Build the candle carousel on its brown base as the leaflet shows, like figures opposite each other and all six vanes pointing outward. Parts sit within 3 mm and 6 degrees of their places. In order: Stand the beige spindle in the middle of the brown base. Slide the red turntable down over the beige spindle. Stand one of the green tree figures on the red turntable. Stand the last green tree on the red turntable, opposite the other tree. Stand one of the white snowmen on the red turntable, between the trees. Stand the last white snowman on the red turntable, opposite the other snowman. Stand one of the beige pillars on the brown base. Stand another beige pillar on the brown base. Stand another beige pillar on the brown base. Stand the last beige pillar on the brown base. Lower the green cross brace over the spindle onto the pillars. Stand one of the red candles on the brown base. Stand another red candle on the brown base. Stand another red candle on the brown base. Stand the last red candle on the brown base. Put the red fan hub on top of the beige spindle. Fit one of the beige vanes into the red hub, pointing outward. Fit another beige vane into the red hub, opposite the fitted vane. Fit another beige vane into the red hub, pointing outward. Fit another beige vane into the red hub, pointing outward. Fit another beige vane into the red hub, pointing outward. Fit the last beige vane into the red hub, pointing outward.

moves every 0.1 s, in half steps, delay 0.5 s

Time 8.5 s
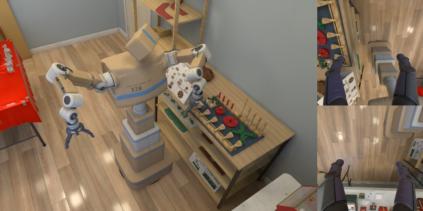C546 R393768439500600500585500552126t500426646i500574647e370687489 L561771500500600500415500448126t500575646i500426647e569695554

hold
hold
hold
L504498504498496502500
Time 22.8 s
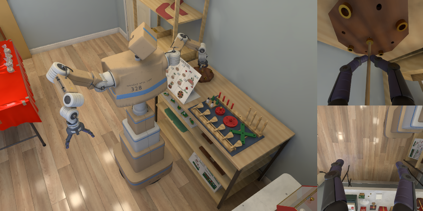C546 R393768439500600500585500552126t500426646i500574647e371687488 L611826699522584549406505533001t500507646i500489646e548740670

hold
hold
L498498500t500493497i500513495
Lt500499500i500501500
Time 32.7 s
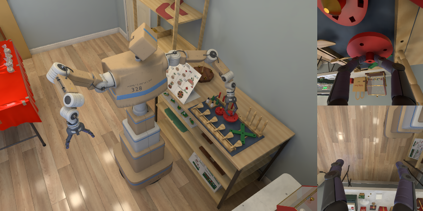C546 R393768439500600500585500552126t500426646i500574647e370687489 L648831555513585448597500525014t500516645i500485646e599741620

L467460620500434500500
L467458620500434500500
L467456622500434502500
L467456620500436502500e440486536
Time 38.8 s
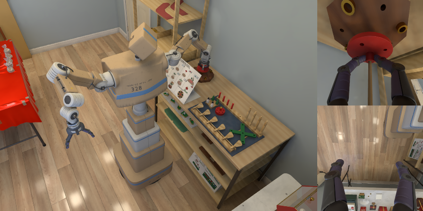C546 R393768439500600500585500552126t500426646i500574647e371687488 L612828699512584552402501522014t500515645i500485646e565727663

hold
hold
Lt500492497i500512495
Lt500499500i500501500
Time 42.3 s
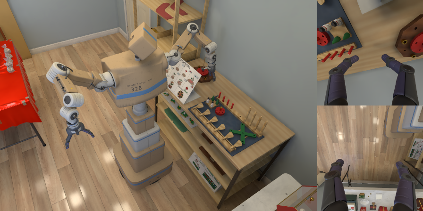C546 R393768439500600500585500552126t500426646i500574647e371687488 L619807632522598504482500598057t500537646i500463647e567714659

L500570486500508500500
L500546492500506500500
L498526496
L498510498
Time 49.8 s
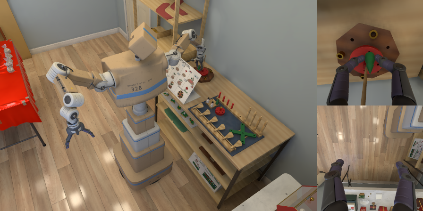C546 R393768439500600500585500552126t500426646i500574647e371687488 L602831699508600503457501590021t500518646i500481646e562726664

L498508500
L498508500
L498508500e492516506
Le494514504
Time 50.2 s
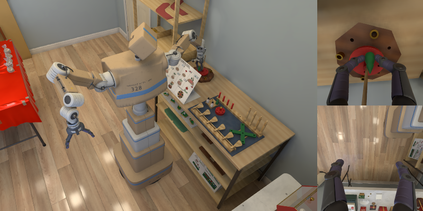C546 R393768439500600500585500552126t500426646i500574647e371687488 L602833698508600503457501590021t500518646i500481646e563728664

L500502500
hold
hold
hold
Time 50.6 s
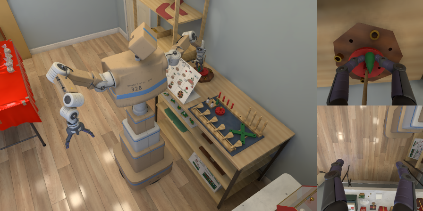C546 R393768439500600500585500552126t500426646i500574647e371687488 L602835699508600503457501590021t500518646i500481646e563730664

hold
Lt500496499i500505499
Lt500500501i500501500
Lt500502500i500498500
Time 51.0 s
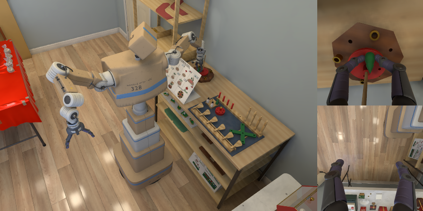C546 R393768439500600500585500552126t500426646i500574647e370686488 L602837699508600503457501590021t500518646i500481646e562732665

L498498500t500504500i500496500
Lt500511499i500489500
Lt500519499i500483500
Lt500514500i500487500
Lt500507500
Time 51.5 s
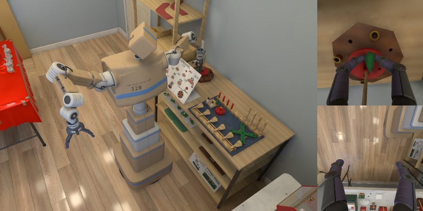C546 R393768439500600500585500552126t500426646i500574647e370686488 L602836699508600503457501590022t500519647i500480647e562732665

hold
hold
L498494500
L498488500
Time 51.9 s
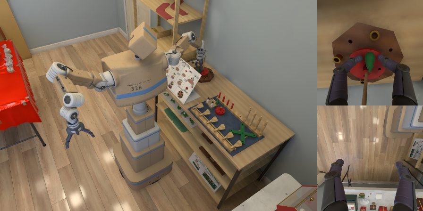C546 R393768439500600500585500552126t500426646i500574647e370686488 L602837699508600503457501590043t500530646i500471647e562732665

L498480500
L496468498
L496454496498502500500
L498438492498504500500
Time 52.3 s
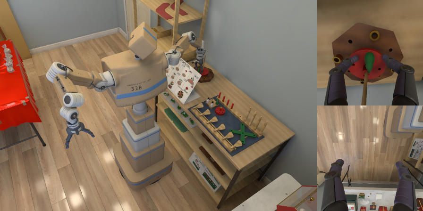C546 R393768439500600500585500552126t500426646i500574647e370686488 L602837699508600503457501590057t500537646i500464647e562732665

L502432478500512500500
L508434460500526500500
L516450438500540500500
L523470418498554500500
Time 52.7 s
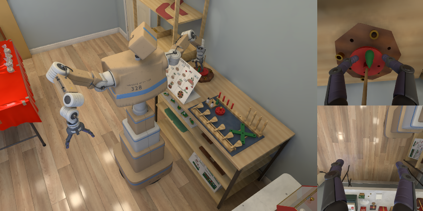C546 R393768439500600500585500552126t500426646i500574647e370686488 L602832698508600503457501590057t500537646i500464647e561729665

L527492402498564500500
L531508394498570500500
L531516390500572498500
L531514392500570498500
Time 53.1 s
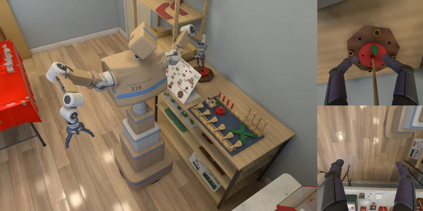C546 R393768439500600500585500552126t500426646i500574647e370686488 L603819693508600502469500595057t500537646i500464647e559717664

L531510390498570500500
L531508390498570500500
L531508390500572500500
L531508390500572498500
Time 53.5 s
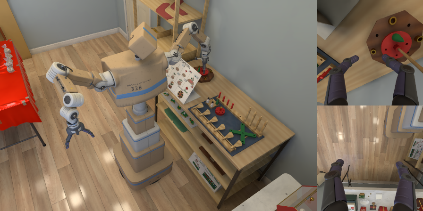C546 R393768439500600500585500552126t500426646i500574647e370686488 L609819672508600498514501599057t500537646i500464647e563710660

L531510390500572500500
L531510394500570500500
L531510392498570500500
L531508392498570500500
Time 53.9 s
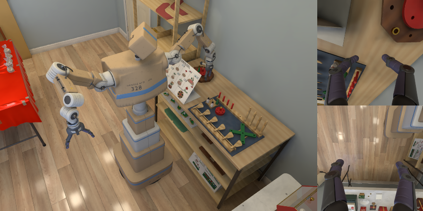C546 R393768439500600500585500552126t500426646i500574647e370686488 L616821650507600494560501580057t500537646i500464647e571709654

L529514394500570498500
L529522402500564498500
L523530414500556500500
L517534436500542500500
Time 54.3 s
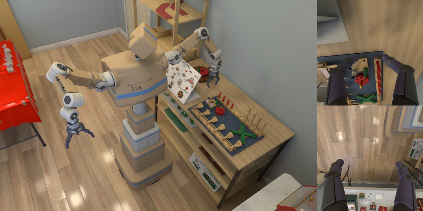C546 R393768439500600500585500552126t500426646i500574647e370686488 L622824627503600492592500540057t500537646i500464647e582712646

L510530456500528498500
L504520478500514498500
L502508492500506498500
L500504498
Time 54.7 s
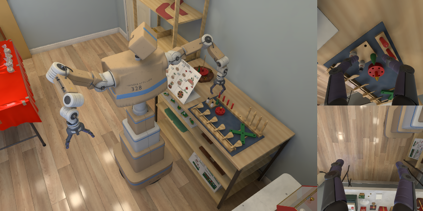C546 R393768439500600500585500552126t500426646i500574647e370686488 L629828606499600491600501494057t500537646i500464647e591723638

hold
L498498500
hold
hold
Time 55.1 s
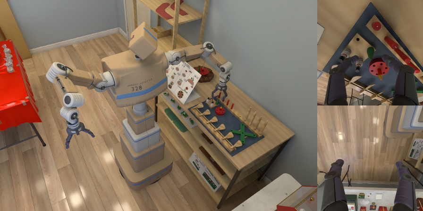C546 R393768439500600500585500552126t500426646i500574647e370686488 L631834598497600491597501476057t500537646i500464647e595737632

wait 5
L496496504
hold
hold
L498498500
Lt500495500i500505500
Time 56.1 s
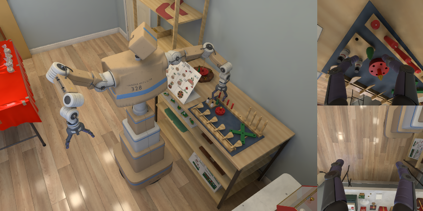C546 R393768439500600500585500552126t500426646i500574647e370686488 L631834597498600491597500476057t500537646i500464647e595738632

L498504500
L498510500t500495500i500505500
L496522500t500495500i500505500
L496530500t500495500i500505500
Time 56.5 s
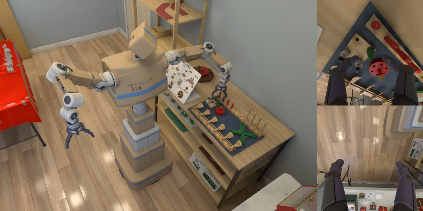C546 R393768439500600500585500552126t500426646i500574647e370686488 L631834598498600491597500476057t500537646i500464647e595737632

L496534498t500495500i500505500
L498530498t500494500i500505500
L498522498t500494500i500505500
L498512500t500494500i500505500
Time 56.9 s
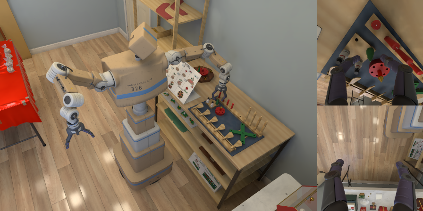C546 R393768439500600500585500552126t500426646i500574647e370686488 L631836597498600491597500476048t500532646i500468647e595739632

Lt500494500i500505500
Lt500494500i500505500
L496498502t500494500i500505500
Lt500499500i500501500
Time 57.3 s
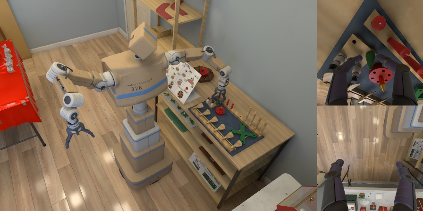C546 R393768439500600500585500552126t500426646i500574647e370686488 L631843597497600491597501476035t500526646i500474647e595744630

Lt500493497i500510496
Lt500487494i500518493
Lt500482492i500524490
L498496500
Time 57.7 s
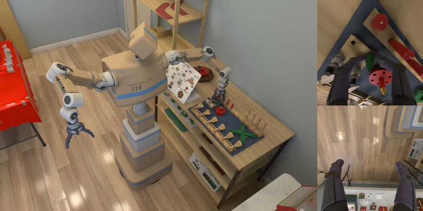C546 R393768439500600500585500552126t500426646i500574647e370686488 L631844597498600491597500476023t500519647i500479647e595745629

hold
hold
L496492500
L498486500
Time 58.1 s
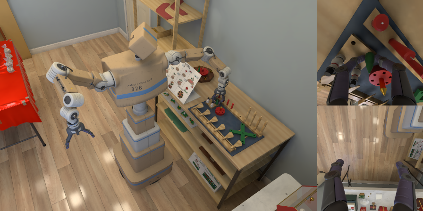C546 R393768439500600500585500552126t500426646i500574647e370686488 L631845597498600491597500476020t500518646i500481646e595745629

L498476502
L498466502
L496454502
L498442500
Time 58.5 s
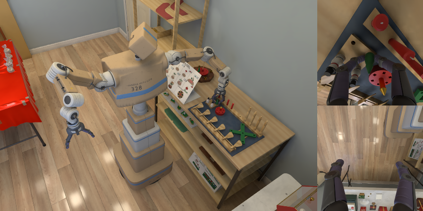C546 R393768439500600500585500552126t500426646i500574647e370686488 L631844597498600491597500476020t500517646i500481646e595745629

L498436500
L496438502
L496448502
L498462502
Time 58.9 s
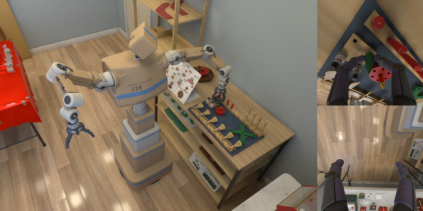C546 R393768439500600500585500552126t500426646i500574647e370686488 L631840597498600491597500476019t500517646i500481646e595742630

L498480502
L498492500
hold
hold
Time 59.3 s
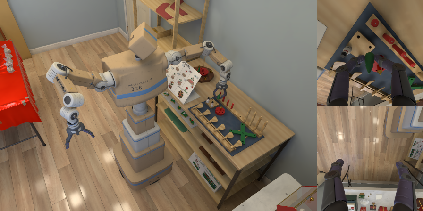C546 R393768439500600500585500552126t500426646i500574647e370686488 L631828597498600491597500476019t500517646i500481646e594735633

hold
B493503500
B481509500
B468516500
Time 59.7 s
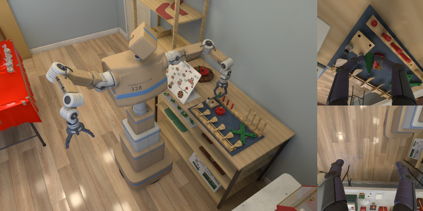C546 R393768439500600500585500552126t500426646i500574647e370686488 L631824597498600491597500476019t500517646i500481646e594732634

B457521500
B448524500
B444526500
B444526501
B449524501
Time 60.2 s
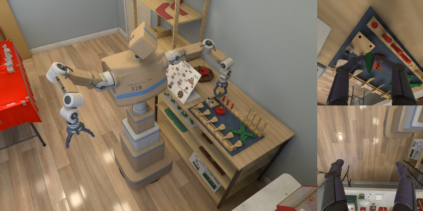C546 R393768441500600501585499552126t500426646i500574647e369686492 L630824599498600492597500476019t500517646i500481646e594732637

B458520500
B468515500
B483508500
hold
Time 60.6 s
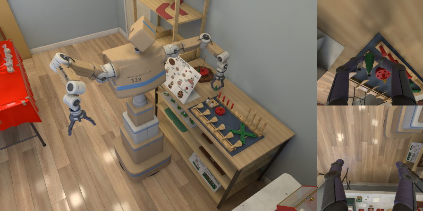C546 R390768465500600500585500552126t500426646i500574647e367686514 L628824622498600491597500476019t500517646i500481646e591732659

hold
hold
hold
hold
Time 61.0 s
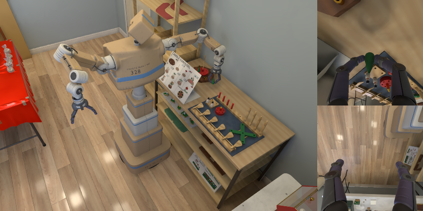C546 R388767485500600500585500552126t500426646i500574647e366686532 L626825642498600491597500476019t500517646i500481646e589733678

hold
hold
hold
hold
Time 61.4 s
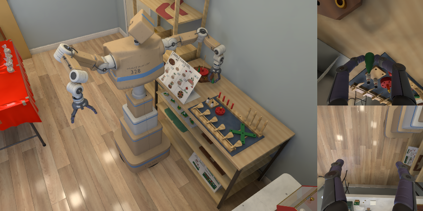C546 R388768485500600501585500552126t500426646i500574647e365686534 L626824643498600492597500476019t500517646i500481646e589733680

hold
L496494512500508500500
L496488526500516500500
L494484548500530500500
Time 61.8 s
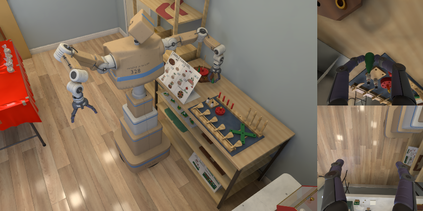C546 R388768485500600500585500552126t500426646i500574647e365686534 L626824643498600491597500476019t500517646i500481646e589732680

L494482566500544500500
L493486584500556500500
L493488596500566500500
L493496600500570500500
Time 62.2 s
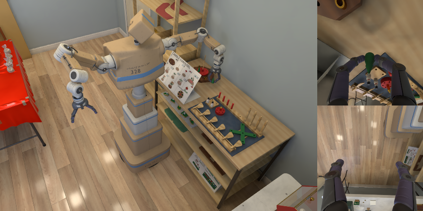C546 R388768485500600500585500552126t500426646i500574647e365686534 L626824644497600491597500474019t500517646i500481646e589732680

L493502602500570498500
L493508604502570498500
L493514602502570498500
L493522596502566500500
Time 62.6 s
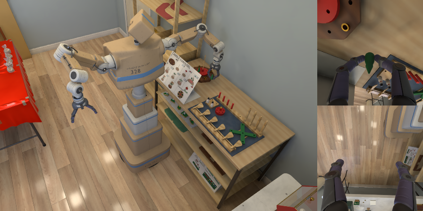C546 R388768485500600500585500552126t500426646i500574647e365686534 L625822656495600493585501448019t500517646i500481646e587723683

L493526594500564500500
L493526582500556500500
L492524564500544498500
L494516540502528498500
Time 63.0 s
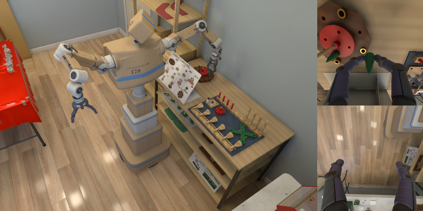C546 R388768485500600500585500552126t500426646i500574647e365686534 L624823677493600496550501414019t500517646i500481646e584717684

L496510522502516498500
L498502510
L498500506500502498500
L498498502500502500500
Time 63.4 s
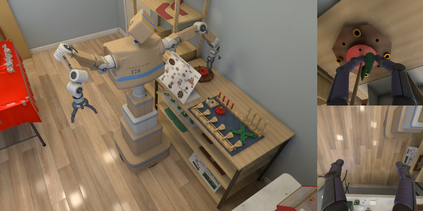C546 R388768485500600500585500552126t500426646i500574647e365686534 L623828696491600500508501400019t500517646i500481646e585720684

hold
hold
hold
hold
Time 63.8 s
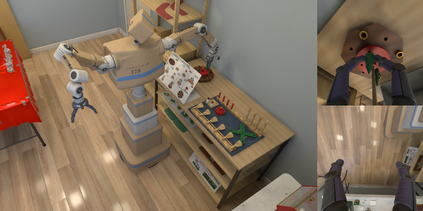C546 R388768485500600500585500552126t500426646i500574647e365686534 L622831701492600502494501400019t500517646i500481646e586722684

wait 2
L498500502
L498504502
L498506502
L498506500
L498506500
L498508500
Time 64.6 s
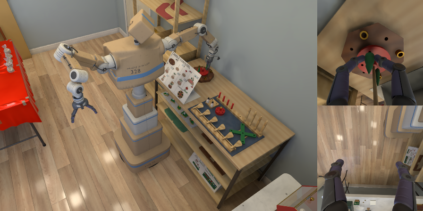C546 R388768485500600500585500552126t500426646i500574647e365686534 L622831702492600502493501400019t500517646i500481646e586722684

L496508500
L496508500
L498506502
L498506502
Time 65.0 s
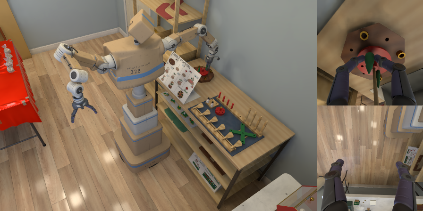C546 R388768485500600500585500552126t500426646i500574647e365686534 L622833702492600502493501400019t500517646i500481646e586724684

L498504500
hold
hold
hold
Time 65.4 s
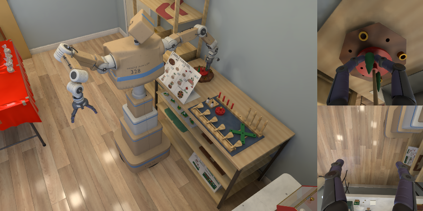C546 R388768485500600500585500552126t500426646i500574647e365686534 L622835702492600502493501400019t500517646i500481646e586726684

hold
Lt500492497i500512496
Lt500501500i500501500
Lt500502500i500498500
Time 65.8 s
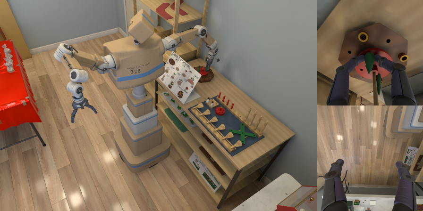C546 R388768485500600500585500552126t500426646i500574647e365686534 L622836702492600502493501400019t500517646i500481646e586727684

Lt500504500i500496500
Lt500511500i500490500
Lt500515500i500487500
Lt500511500i500492500
Lt500504500
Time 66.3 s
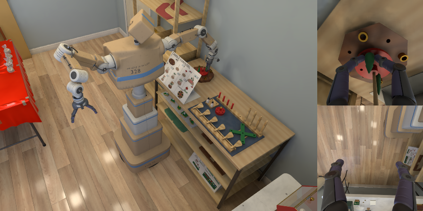C546 R388768485500600500585500552126t500426646i500574647e365686534 L622836702492600502493501400022t500519646i500480647e586727684

hold
hold
L498496502
L498490502
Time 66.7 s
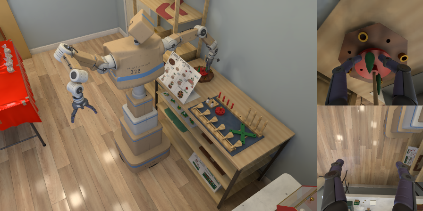C546 R388768485500600500585500552126t500426646i500574647e365686534 L622836702492600502493501400044t500531646i500470647e586727684

L498480502
L498468500
L500454498
L500440496500498500500
L500430488500494500500
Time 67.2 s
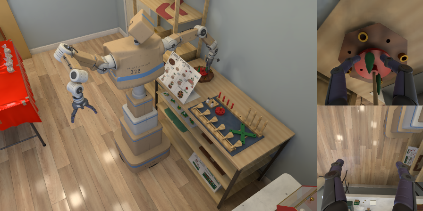C546 R388768485500600500585500552126t500426646i500574647e365686534 L622836702492600502493501400048t500533646i500468647e586727684

L496428474500488502500
L494440450498480504500e488458496
L492458426498470506500
L487484406498460508500
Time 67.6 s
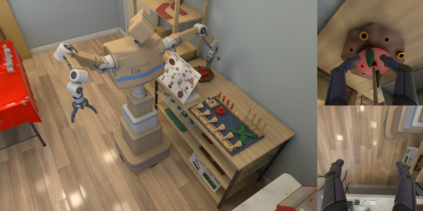C546 R388768485500600500585500552126t500426646i500574647e365686534 L623831702492600502493501400047t500532646i500468647e586722684

L485504392498454510500
L485512384496452510500
L485510382494450510500
L483504380494448510500
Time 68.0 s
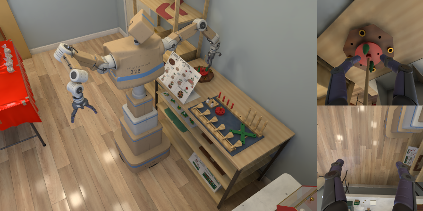C546 R388768485500600500585500552126t500426646i500574647e365686534 L622818696491600501501502400047t500532646i500468647e583712683

L483502378494448508500
L483502378492448508500
L485504380492450508500
L483510380492448506500
